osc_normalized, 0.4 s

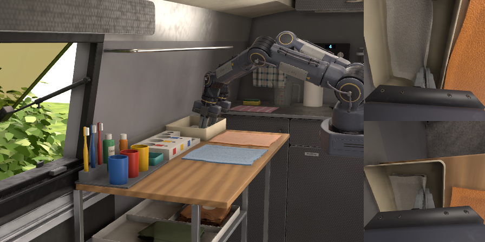R 671 -138 864, 24 0 -97, -97 -1 -24, 4. L 670 21 863, 24 -1 -97, -97 0 -24, 4. Base. Camera 21 1994 1239, 35 -92 -16, -94 -35 0

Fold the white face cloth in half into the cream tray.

[-0.018, 0.004, -0.024, 0.004, 0.072, 0.000, 1.00, -0.019, 0.000, -0.025, 0.003, 0.067, -0.001, 0.95, 0.000, 0.000, 0.000]
